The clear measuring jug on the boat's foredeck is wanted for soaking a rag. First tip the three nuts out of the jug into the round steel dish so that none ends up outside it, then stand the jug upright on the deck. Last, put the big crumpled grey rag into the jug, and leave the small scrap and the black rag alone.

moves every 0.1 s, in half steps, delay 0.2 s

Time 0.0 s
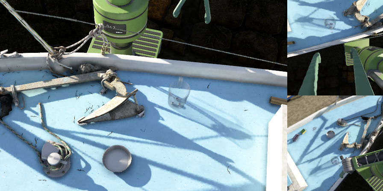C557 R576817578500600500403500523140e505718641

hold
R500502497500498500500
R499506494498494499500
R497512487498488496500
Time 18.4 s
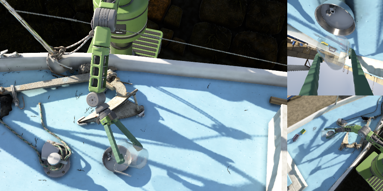C557 R502895421554538425563541566122e468805559

R497498497504504495500
hold
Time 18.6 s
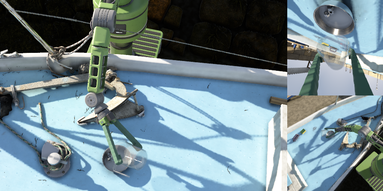C557 R501894421555537425566535566122e467806559

hold
hold
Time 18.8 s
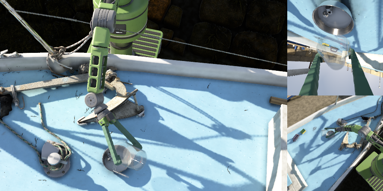C557 R500894420554537425568533565122e467806559

R507494514491490508500
R514488527482482519500
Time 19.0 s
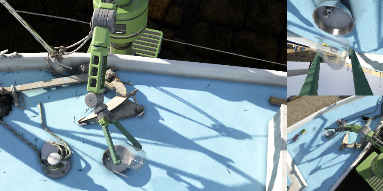C557 R500894420554538425568533565122e467806559

R517484533478478520500
R519486534479478522500
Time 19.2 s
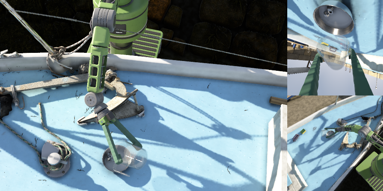C557 R501894422556537426563539567122e467805560

R517488533478478523500
R517486533478478523500
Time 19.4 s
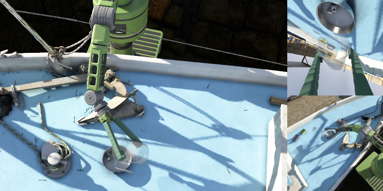C557 R504892426559535427554550568122e466802560

R517488533479478522500
R517488530478478520500
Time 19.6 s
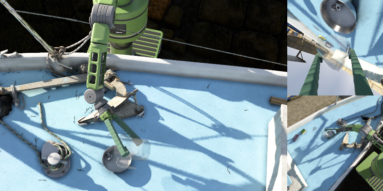C557 R505891429561535429544560567122e466799560

R516488531476478522500
R519488534478478523500
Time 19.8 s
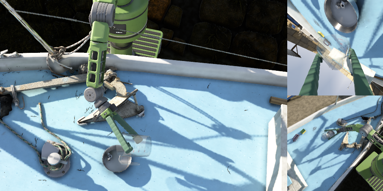C557 R507889433564534431533569564122e466797561

R519488534479478522500
R521488534479478522500
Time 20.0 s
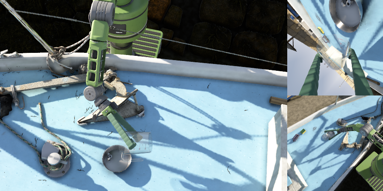C557 R509888436566534433521577560122e465795561

R521492534479478522500
R525492536478478523500
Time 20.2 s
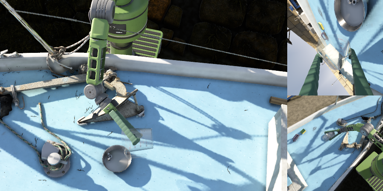C557 R511887439568534435513582556122e465793562

R525494539478478523500
R526492537479480522500
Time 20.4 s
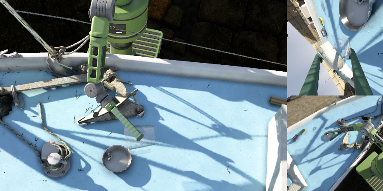C557 R513886443570535438501587550122e466790563

R526494537479480522500
R526494537478478523500
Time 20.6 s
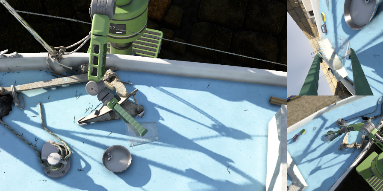C557 R517885448572536441486591539122e467787563

R526494537478478523500
R525494536479478522500
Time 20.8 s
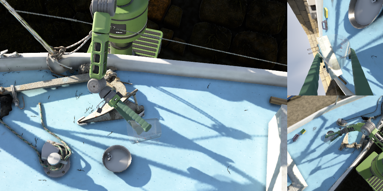C557 R519885451573537443479592533122e468784564

R525494536479478522500
R525492536478478523500
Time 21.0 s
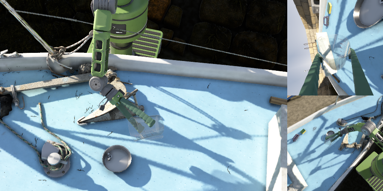C557 R523884456574540446465592520122e469781565

R526494537478480523500
R526494537479480522500
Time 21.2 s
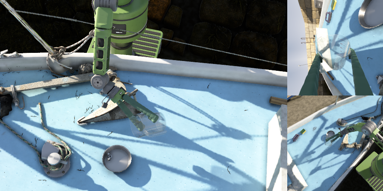C557 R525883460575542449456589509122e470778566

R526494537479478522500
R525494536478478523500
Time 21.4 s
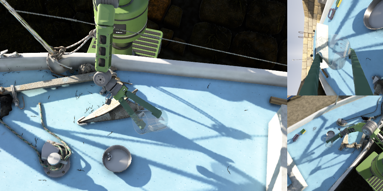C557 R528883464575544451448585498122e472774568

R525494536478478523500
R526494537479480522500
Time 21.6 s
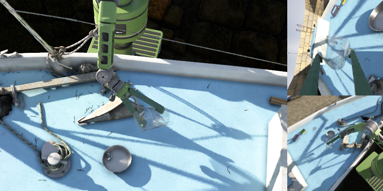C557 R530882467575546453443581489122e474771569

R523494538479480522500
R523494538478478523500
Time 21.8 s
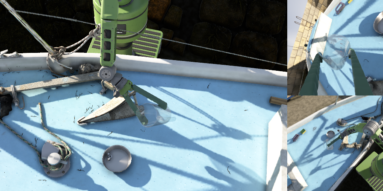C557 R534882472574550455436572475122e476767571

R526498537478478523500
R526504537479478522500
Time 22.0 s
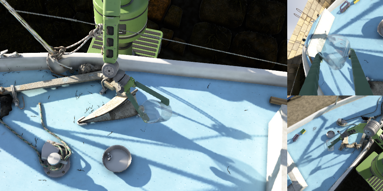C557 R536881476573551456433566467122e478763573

R525514539478478520500
R524524540476478519500
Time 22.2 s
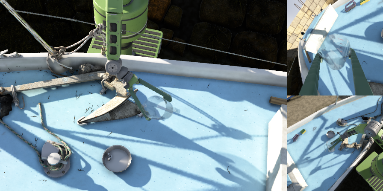C557 R539881480572554457431557455122e480760575

R524538543477478518500
R524546546477478518500
